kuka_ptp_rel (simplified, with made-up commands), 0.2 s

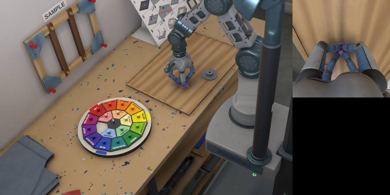R joints 66 -74 23 123 0 34 57, 449 -110 36, 0 0 -100, 64 -77 0, 17, tips 0 -18 157, 18 0 158, 0 18 158, -18 0 158. Torso joints 577. Base. Camera -376 1017 1388, 48 -50 -72, -80 -58 -13

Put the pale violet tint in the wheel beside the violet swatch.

PTP_REL {A1 -0.03, A2 0.12, A3 0.31, A4 -0.07, A5 0.00, A6 -0.21, A7 -0.09}
GRIP(9.2)
SET_thumb({thumb_x 0.0, thumb_y 1.9, thumb_z -1.4})
SET_index({index_x -2.4, index_y 0.0, index_z -1.9})
SET_middle({middle_x 0.0, middle_y -3.2, middle_z -1.9})
SET_ring({ring_x 3.2, ring_y 0.0, ring_z -1.9})
